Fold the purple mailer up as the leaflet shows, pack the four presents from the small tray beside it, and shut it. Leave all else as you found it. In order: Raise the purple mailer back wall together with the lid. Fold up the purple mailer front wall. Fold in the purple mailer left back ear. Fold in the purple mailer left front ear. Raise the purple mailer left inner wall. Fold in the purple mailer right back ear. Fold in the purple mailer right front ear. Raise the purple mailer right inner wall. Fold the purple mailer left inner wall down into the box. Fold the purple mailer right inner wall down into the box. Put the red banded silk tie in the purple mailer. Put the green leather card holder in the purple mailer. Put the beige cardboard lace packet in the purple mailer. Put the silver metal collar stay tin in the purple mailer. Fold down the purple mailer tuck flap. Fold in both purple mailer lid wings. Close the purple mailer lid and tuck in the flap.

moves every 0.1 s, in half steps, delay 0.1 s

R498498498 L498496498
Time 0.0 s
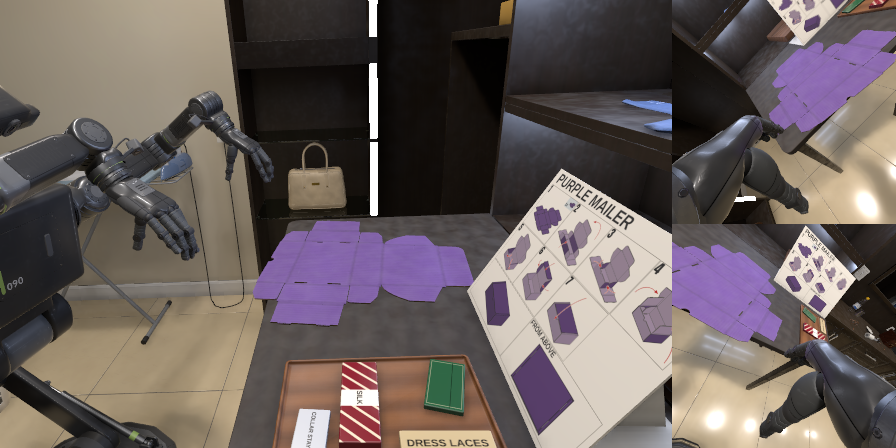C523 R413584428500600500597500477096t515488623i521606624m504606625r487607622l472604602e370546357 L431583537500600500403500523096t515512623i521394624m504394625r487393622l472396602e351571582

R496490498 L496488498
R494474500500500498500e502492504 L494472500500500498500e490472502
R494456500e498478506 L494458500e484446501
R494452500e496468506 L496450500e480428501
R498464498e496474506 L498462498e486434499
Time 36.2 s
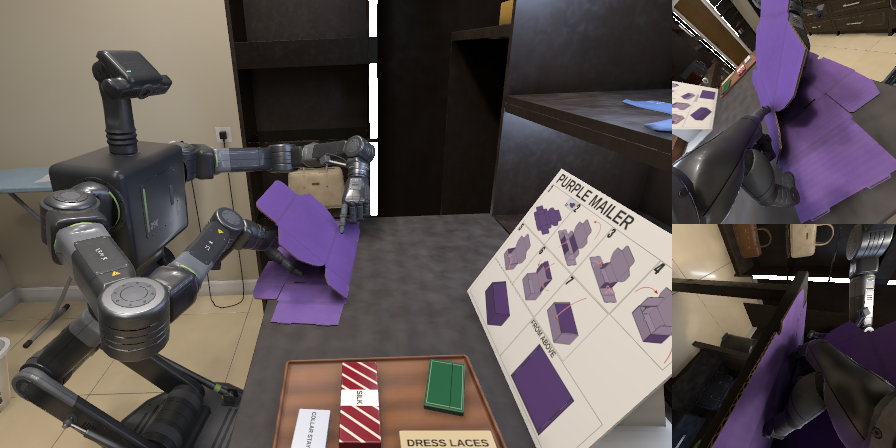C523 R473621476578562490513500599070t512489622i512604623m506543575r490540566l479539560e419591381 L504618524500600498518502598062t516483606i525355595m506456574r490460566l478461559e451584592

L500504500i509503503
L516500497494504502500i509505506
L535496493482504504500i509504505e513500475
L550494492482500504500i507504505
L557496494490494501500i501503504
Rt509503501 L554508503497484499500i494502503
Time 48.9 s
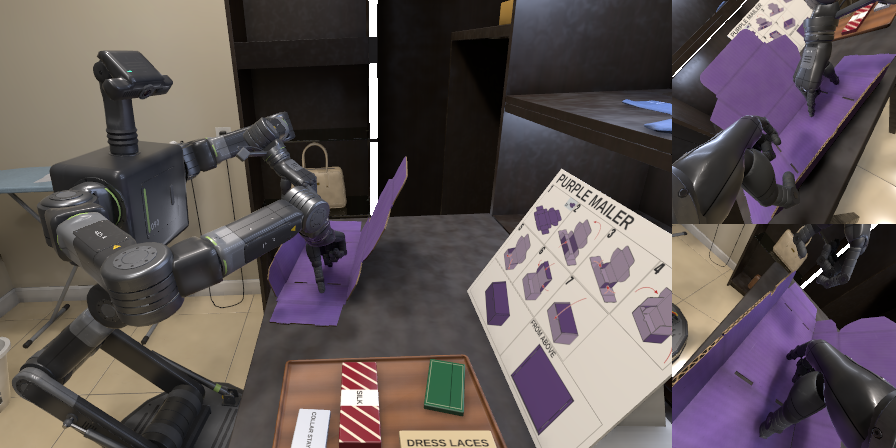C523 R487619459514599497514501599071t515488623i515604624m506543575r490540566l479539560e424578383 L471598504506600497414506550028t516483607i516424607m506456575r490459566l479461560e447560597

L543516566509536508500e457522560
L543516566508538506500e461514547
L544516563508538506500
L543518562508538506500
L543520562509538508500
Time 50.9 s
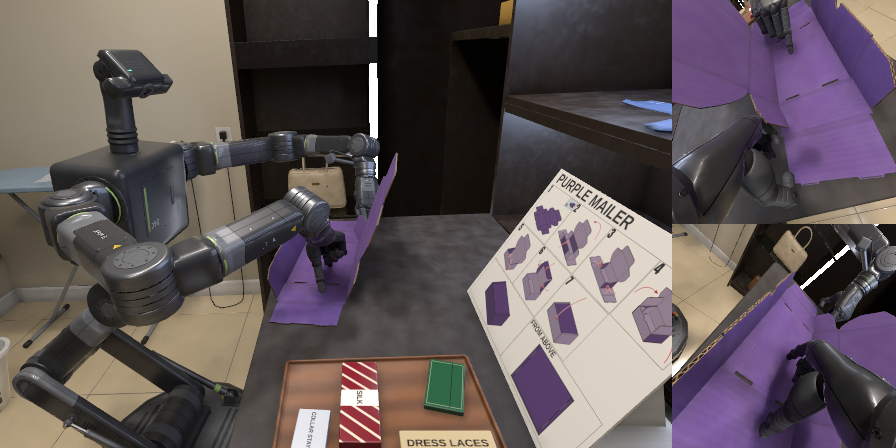C523 R487619459514599497514501599071t515488623i515604624m506543575r490540566l479539560e424577383 L509620532492598518483481597028t516483607i516424607m506456575r490459566l479461560e451573593

L446488469498480494500e477486533
L452492463499476498500
L458496461500472500500
L463498457500468500500
L469500457500464500500
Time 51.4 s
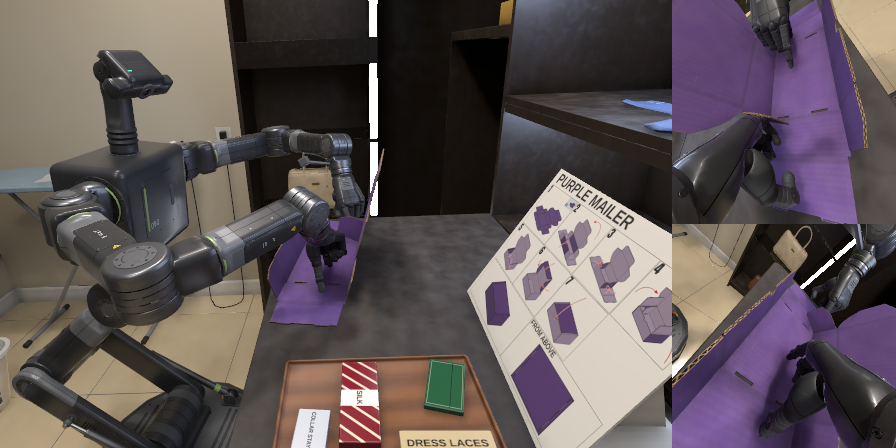C523 R487619459514599497514501599071t515488623i515604624m506543575r490540566l479539560e424578383 L497617525494598516464482592028t516483607i516424607m506456575r490459566l479461560e446570601

L475502456500462500500i500499501
L483502455500462500500
L489502453500462500500
L497506453500462500500
L505508452500460500500e525490460
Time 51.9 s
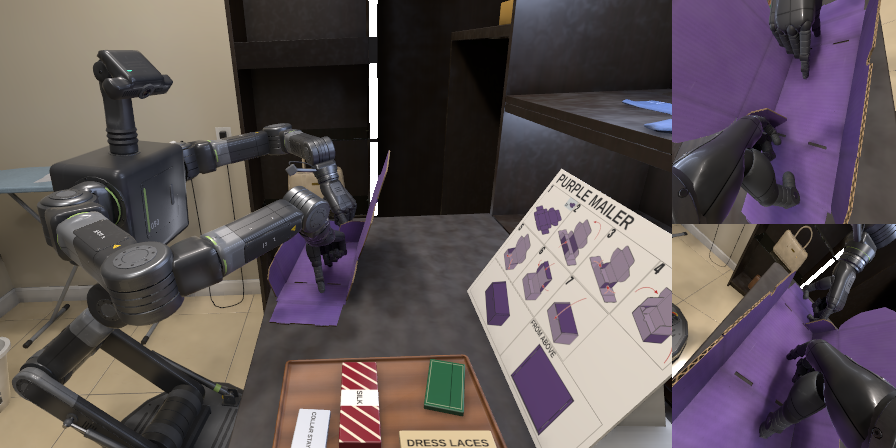C523 R487619459514599497514501599071t515488623i515604624m506543575r490540566l479539560e424578383 L491618514489598513437483575028t516483607i516423608m506456575r490459566l479461560e448569597

L513510456500460500500i500500499e526490456
L515510463500466500500e522490457
L510506478500480500500e513496475
hold
hold
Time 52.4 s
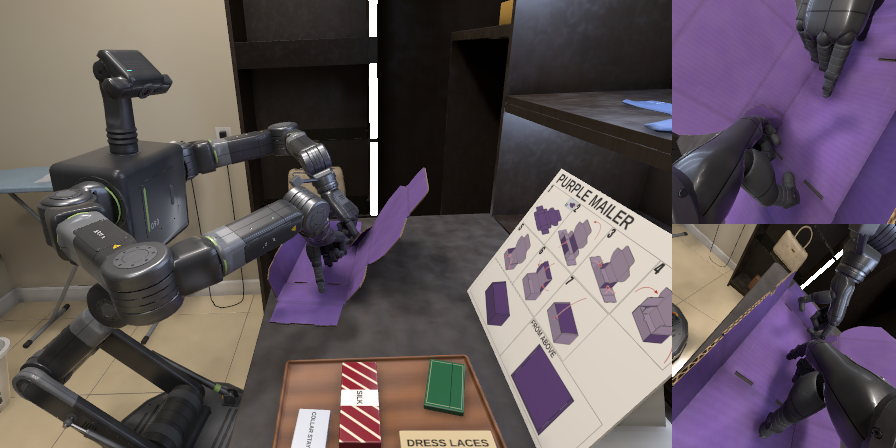C523 R487619459514599497514501599071t515488623i515604624m506543575r490540566l479539560e424578383 L494620504485598509417483554028t516483607i516424607m506456575r490459566l479461560e454566588

Ri505487504
L500498500
L497496505500504500500
Ri505487503 L492494520500516500500
L486490534500530500500
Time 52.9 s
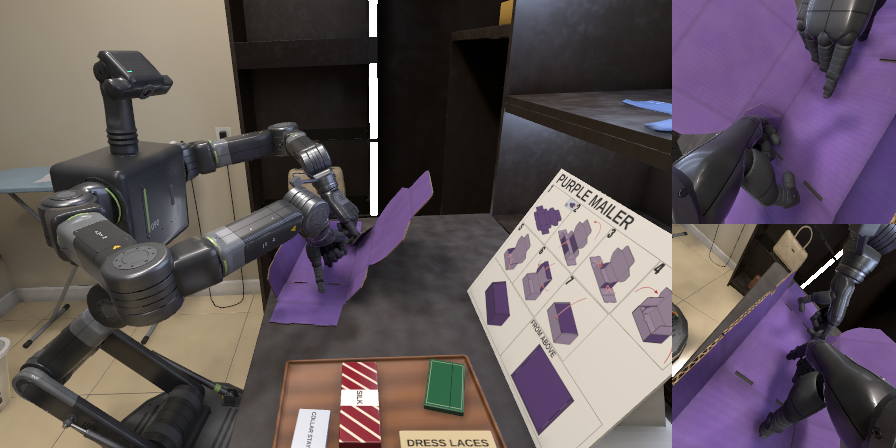C523 R487619459514599497514501599071t515488623i515604624m506543575r490540566l479539560e424578383 L494620504486599509418483554028t516483607i516423607m506456575r490459566l479461560e454567588

L486488542500538500500
L491488543500538500500
L499490542500538500500
L505494542501538502500
L512494542500538500500
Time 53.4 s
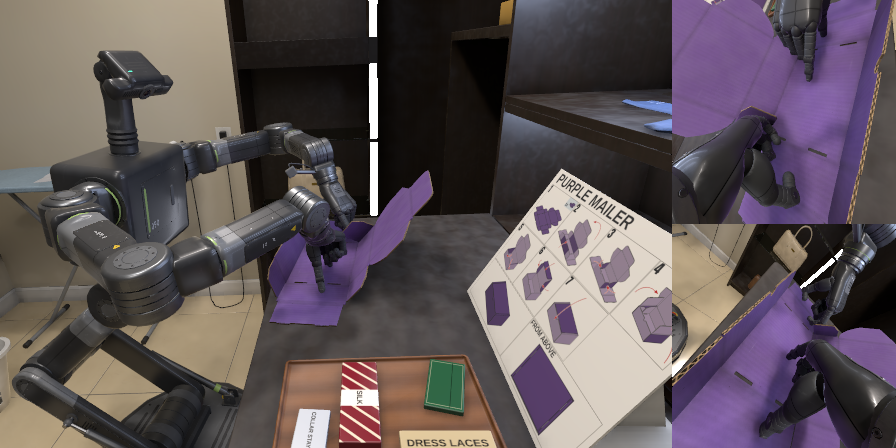C523 R487619459514599497514501599071t515488623i515604624m506543575r490540566l479539560e424578383 L492618514490599513437483576028t516483607i516423607m506456575r490459566l479461560e448568597

L516496543500538500500
L526494546500538500500
L519498551501534502500e491502511
L488502567
L455504580
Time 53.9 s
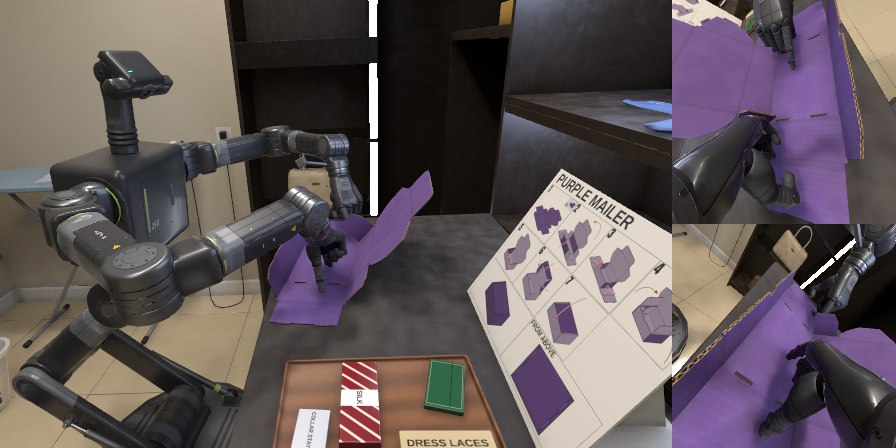C523 R487619459514599497514501599071t515488623i516604624m506543575r490540566l479539560e424578383 L496617526494599516465483592028t516483607i516423607m506456575r490459566l479461560e445571602

L428506582501496497500
L418502571500492500500
Ri504487503 L408500553500486500500
L399498539501484502500
L394500522501482502500
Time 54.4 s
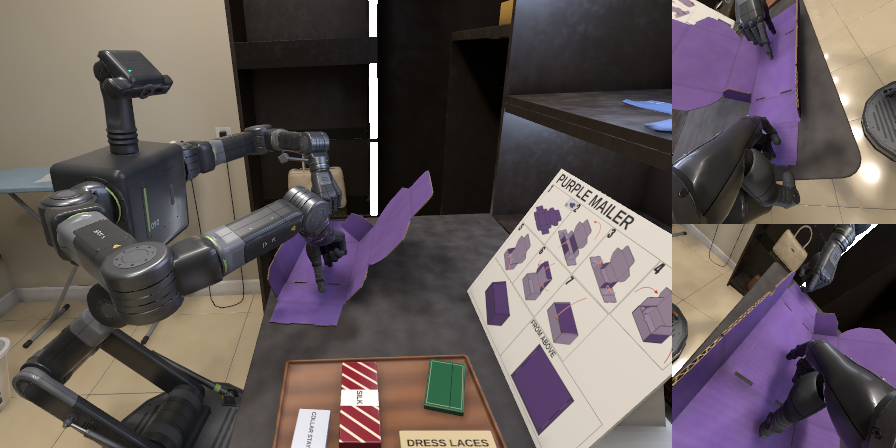C523 R487619459514599497514501599071t515488623i516604624m506543575r490540566l479539560e424578383 L480618545494599516462483591028t516483607i516423607m506456575r490459566l479461560e426572619

L401506501501484502500
L426514461501488502500
L456516437501494502500e528494489
L481512449
hold
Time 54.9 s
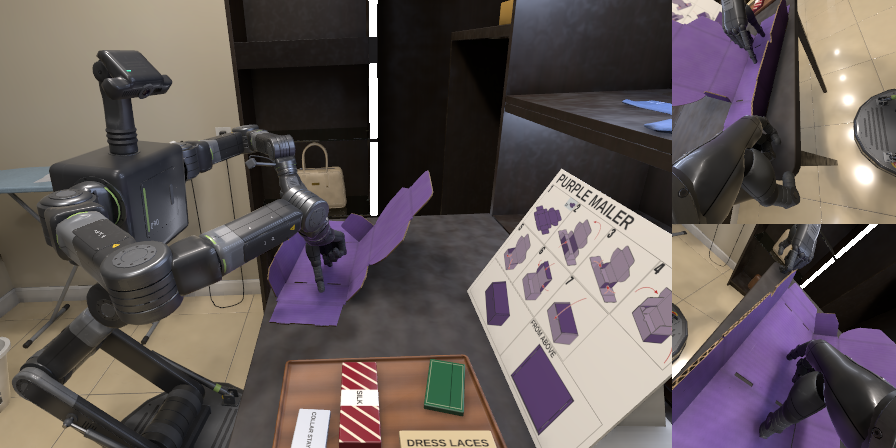C523 R487619459514599497514501599071t515488623i515603624m506543575r490540566l479539560e424578383 L458621541492599515452483586028t516483607i516423607m506456575r490459566l479461560e417572624

L499500498500498500500
hold
L499498498500500500500
hold
L503498497
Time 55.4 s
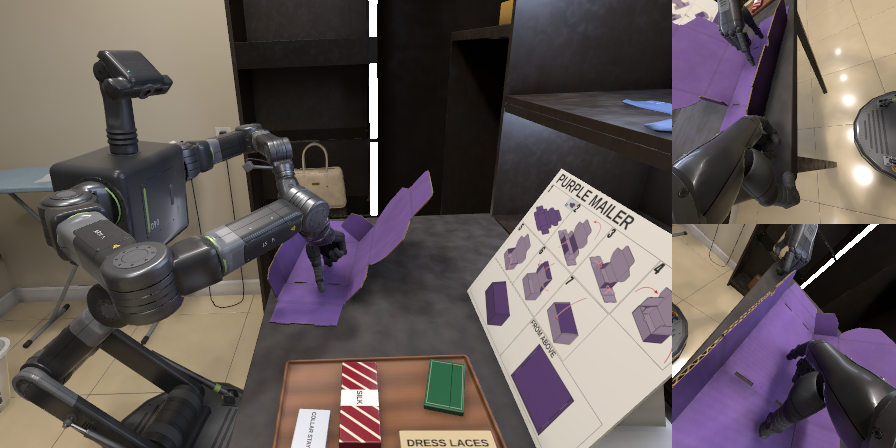C523 R487619459514599497514501599071t515488623i515604624m506543575r490540566l479539560e424578383 L458621539492599515451483586028t516483607i516423607m506456575r490459566l479461560e419572623

L523498494500502500500
L545498489500504500500
L557494488500512500500
L556488486500520500500
L553486481500524500500
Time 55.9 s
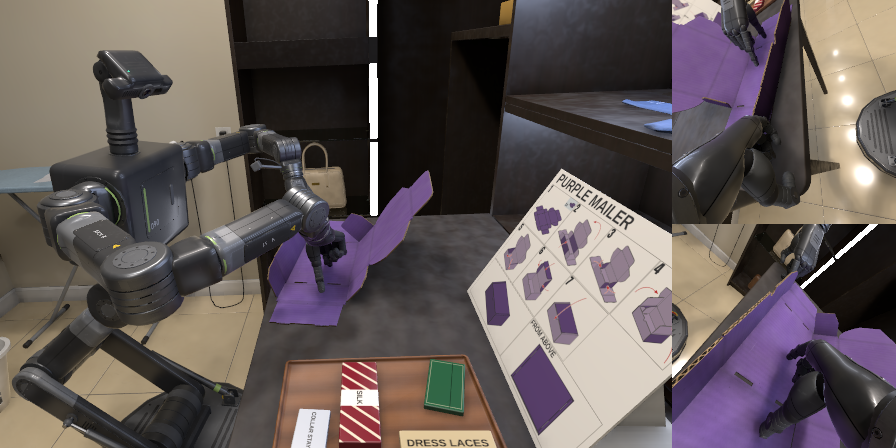C523 R487619459514599497514501599071t515488623i515604624m506543575r490540566l479539560e424578383 L465621538492598515455483588028t516483607i516423607m506456575r490459566l479461560e424572621

L550486473500526500500
L543486463500526500500
Ri505488504 L535486453499526498500
L522490444499526498500
L509496442500526500500e543492457
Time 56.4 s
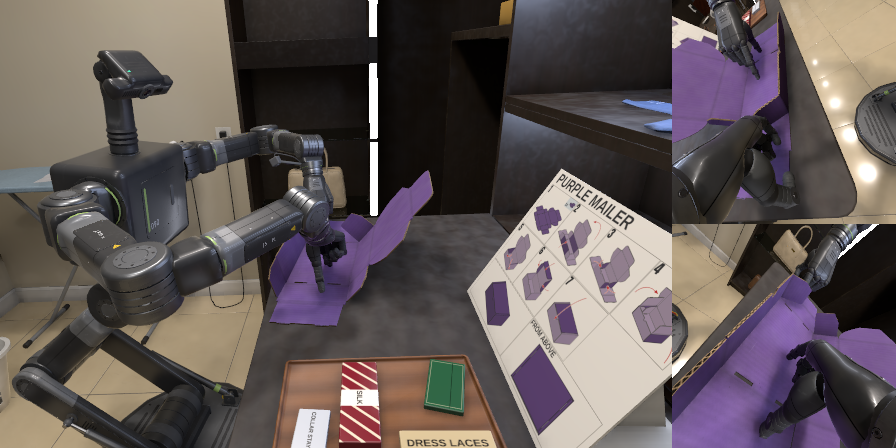C523 R487619459514599497514501599071t515488623i515604624m506543575r490540566l479539560e424578383 L477618530496599517476483596028t516483607i516424607m506456575r490459566l479461560e436572612

L492502444500526500500
L479508448500524500500
L462512460500518500500
L455514473
L468508485499504498500i500500501
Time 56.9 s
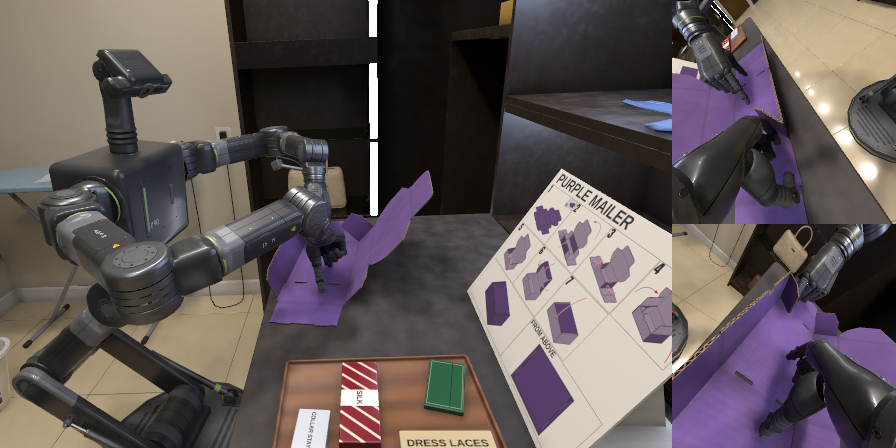C523 R487619459514599497514501599071t515488623i515604624m506543575r490540566l479539560e424577383 L475619517499599517496483598028t516483607i516424607m506456575r490459566l479461560e444571603

hold
Ri504488503
Li500498501
hold
L501500502503498501500
Ri503488503 L523492513503494501500i500497501
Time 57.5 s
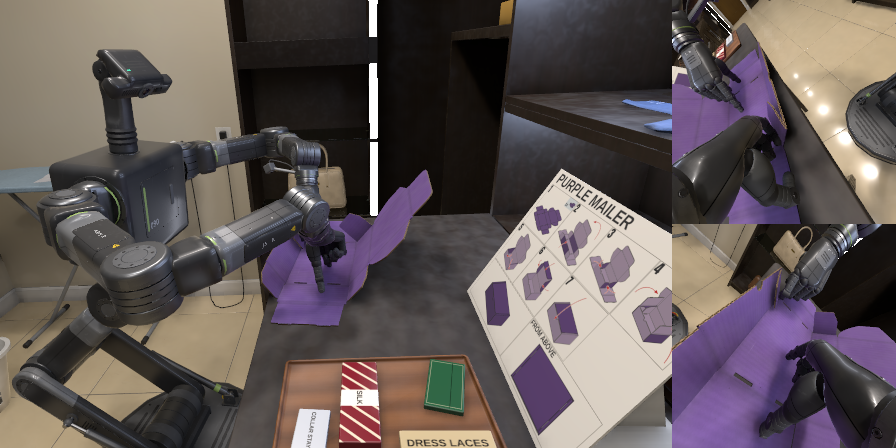C523 R487619459514599497513501599071t515488623i516603625m506543575r490540566l479539560e424578383 L471620516500599517498483599027t516483607i516425608m506456575r490459566l479461560e444572603

L544486532500490500500
L543484553500480500500
L525488570500472500500i500501499
Ri502488503 L519488582502478499500
L522484587500490500500e454494545
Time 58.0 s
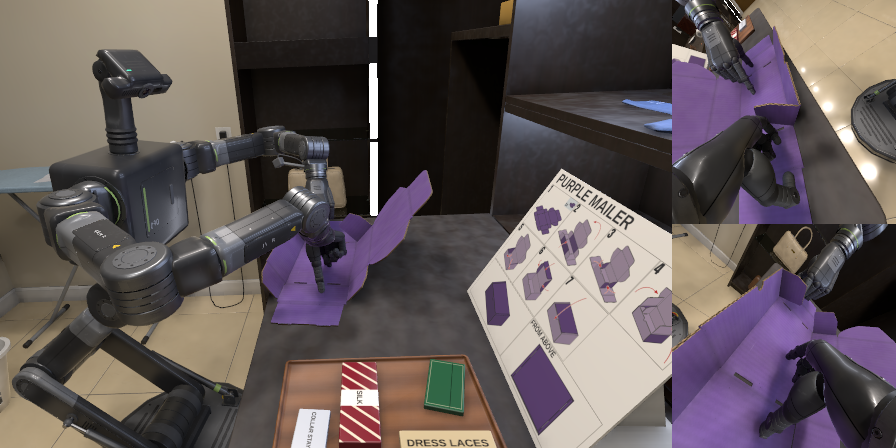C523 R487619459514599497513501599071t515488623i516604624m506543575r490540566l479539560e424578383 L478618525497599517485483597028t516483607i516422608m506456575r490459566l479461560e440572607

Ri502488503 L530482579494506500500
L535480562485518499500
L535486537479524499500
L530492515473526500500
L525496498471526501500
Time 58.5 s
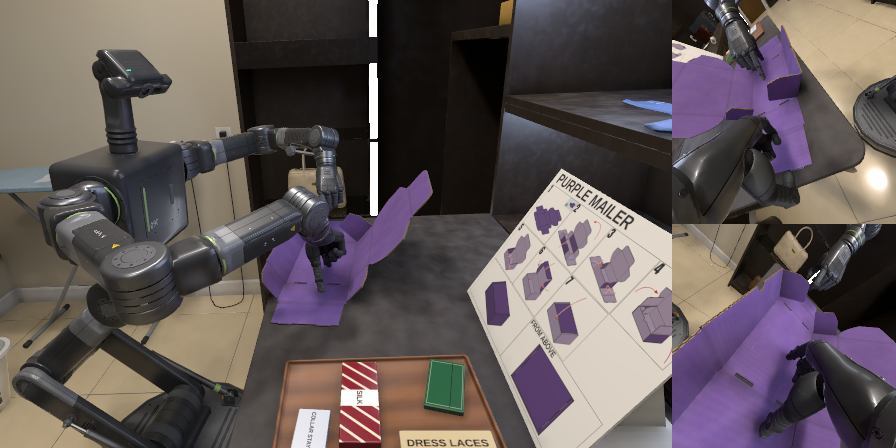C523 R487619459514599497513501599071t515488623i515603624m506543575r490540566l479539560e424578383 L485614543499600508491492599028t516483607i516423607m506456575r490459566l479461560e432572615

L523498493470524499500
L523498493470524499500
L521498493472522499500
L515498495481516500500
hold
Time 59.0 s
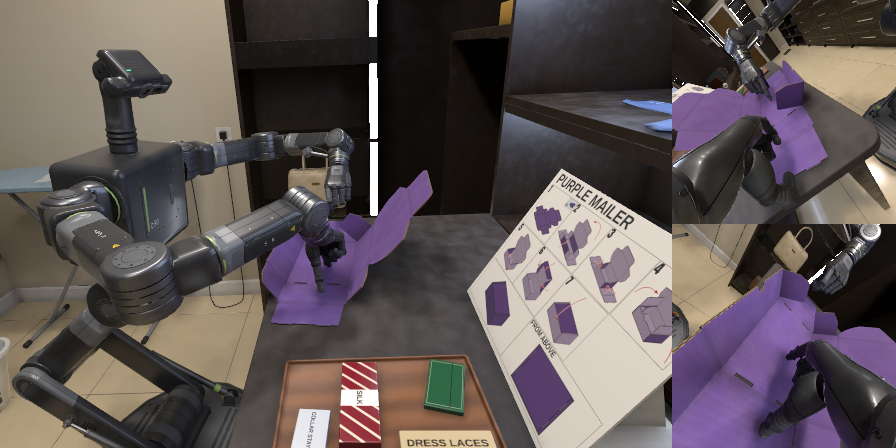C523 R487619459514599497513501599071t515488623i515603624m506543575r490540566l479539560e424578383 L491613541498598482512518598028t516483607i516423607m506456575r490459566l479461560e434578613

hold
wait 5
L499498498
hold
hold
L504524499516498497500
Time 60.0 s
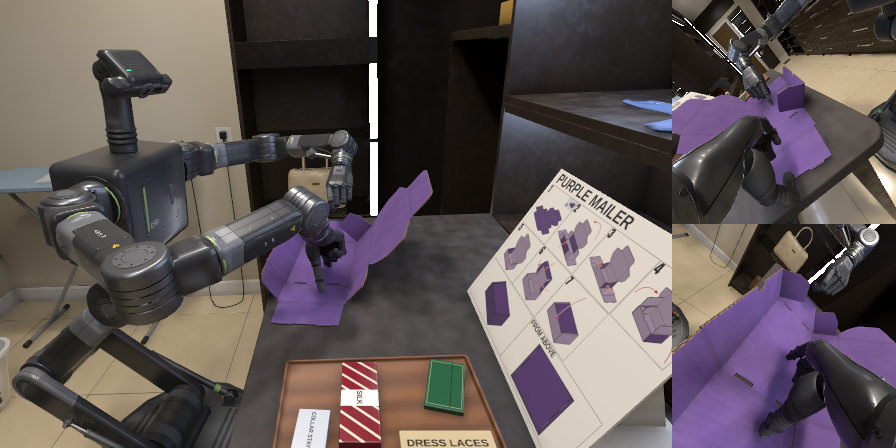C523 R487619459514599497513501599071t515488623i515603624m506543575r490540566l479539560e424578383 L492613540497598479515521597028t516483607i516423607m506456575r490459566l479461560e435579612

L506546500528496497500e513490489
L506548498527496498500
L502534499514498498500
Ri502488503 L499526498
L499520496
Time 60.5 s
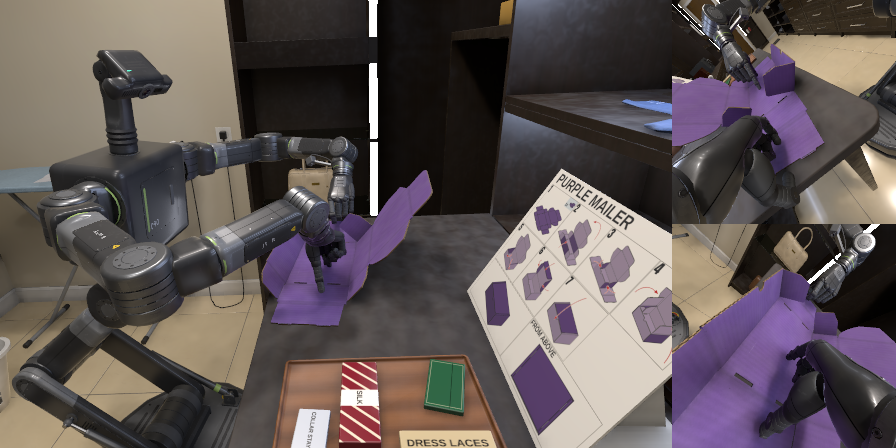C523 R487619459514599497513501599071t515488623i515603624m506543575r490540566l479539560e424578383 L493622541499600495513505599028t516483607i516423607m506456575r490459566l479461560e437578610

L499510490
L496506482
L497506478
L497504478498500501500
L499498485488500502500
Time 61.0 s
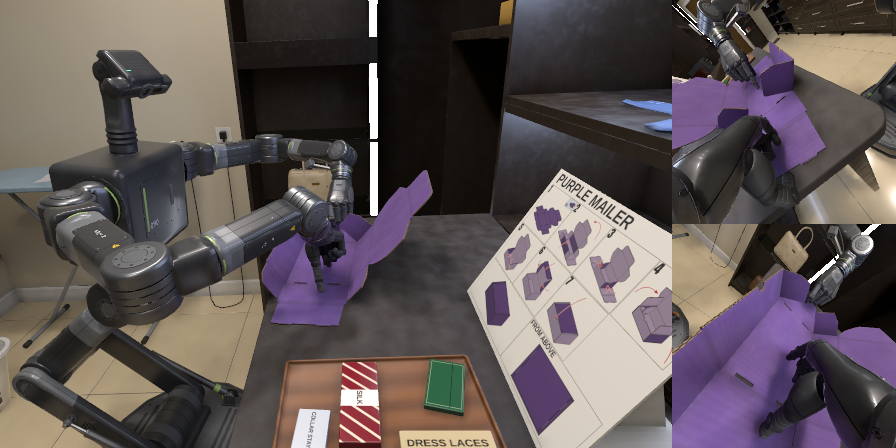C523 R486619459514599497513501599071t515488623i515603624m506543575r490540566l479539560e424578383 L493624538500600495513505599027t516483607i516424607m506456575r490459566l479461560e438579609

Ri503488503 L500494494478500505500
L499490496474500504500
L499486496478500503500t499499499
L499482496482500502500
L500480494482500504500
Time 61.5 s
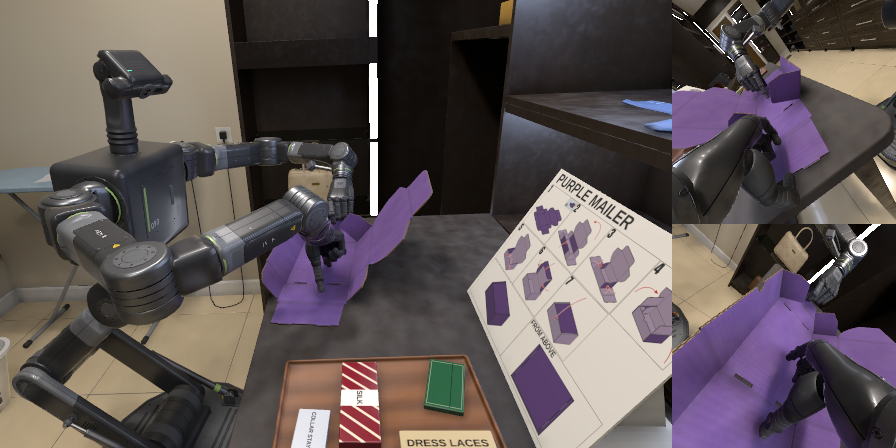C523 R487619460514599497513501599070t515488623i515602625m506543575r490540566l479539560e424578383 L493622537498598479512522597029t516484607i516424607m506456575r490459566l479461560e436581611

L500480494484500503500t499498499
L499478492484502501500
L497478490485502501500
L498478486488500502500t499497498
L498476482488500502500e502494499
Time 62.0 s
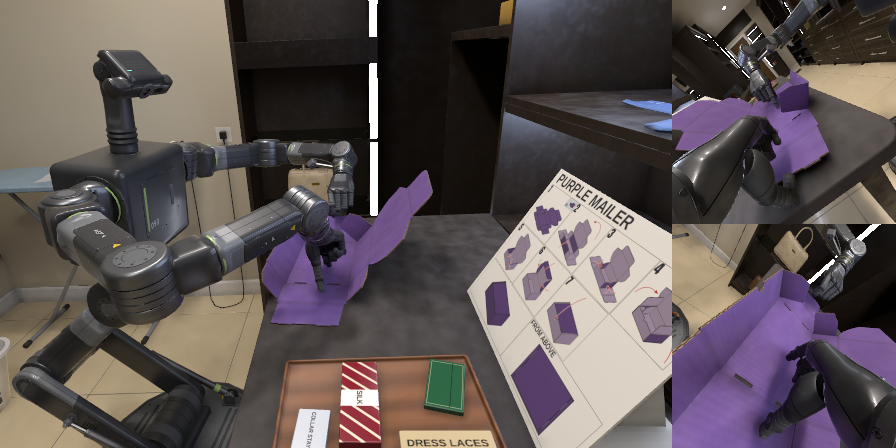C523 R487619460514599497513501599070t515488623i515602625m506543575r490540566l479539560e424578383 L493617537496594466512534593029t516484607i516424607m506456575r490459566l479461560e434583612

L496474476488502502500t499496498
L496472476488502502500
L496474474490502503500
L496478470492500502500
L496480468494500502500t500499499
